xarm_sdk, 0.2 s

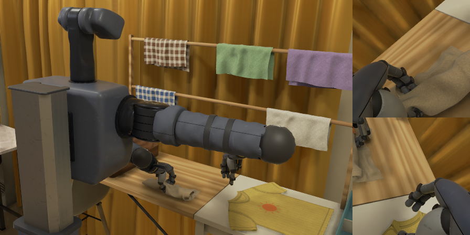R 426 -348 113, 0 0 -100, 78 62 0, 40, tips 15 19 124, 24 74 125, 6 74 125, -10 40 66, -21 39 60. L 405 -100 20, 21 -2 -98, -97 11 -21, 27, tips 16 -28 123, 23 -70 125, 6 -71 125, -10 -40 63, -21 -39 58. Base. Camera -715 -689 680, 86 43 -28, 46 -89 4
right.set_servo_cartesian([426.3, -347.9, 112.6, -179.8, 0.1, 128.7])
right.set_gripper_position(355)
right.move_thumb(15.2, 19.3, 124.4)
right.move_index(23.7, 74.4, 125.0)
right.move_middle(6.4, 74.4, 125.4)
right.move_ring(-9.8, 40.2, 66.1)
right.move_little(-21.3, 38.7, 59.7)
left.set_servo_cartesian([404.5, -100.0, 19.6, -167.9, 0.1, -96.6])
left.set_gripper_position(240)
left.move_thumb(15.7, -28.4, 123.5)
left.move_index(23.3, -70.2, 125.0)
left.move_middle(6.4, -70.9, 124.6)
left.move_ring(-9.6, -40.0, 63.5)
left.move_little(-21.3, -39.1, 57.7)
base.move(0.0, 0.0, 0.0)

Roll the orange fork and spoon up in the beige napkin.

right.set_servo_cartesian([426.3, -347.9, 112.5, -179.8, 0.1, 128.7])
right.set_gripper_position(358)
right.move_thumb(15.4, 18.9, 124.4)
right.move_index(23.7, 74.5, 125.0)
right.move_middle(6.4, 74.5, 125.3)
right.move_ring(-9.9, 40.3, 65.6)
right.move_little(-21.1, 38.8, 59.8)
left.set_servo_cartesian([404.5, -100.1, 19.2, -167.9, 0.1, -96.6])
left.set_gripper_position(97)
left.move_thumb(15.7, -36.4, 121.5)
left.move_index(23.2, -65.8, 124.4)
left.move_middle(6.4, -65.9, 123.6)
left.move_ring(-9.6, -40.0, 60.5)
left.move_little(-20.3, -40.1, 54.7)
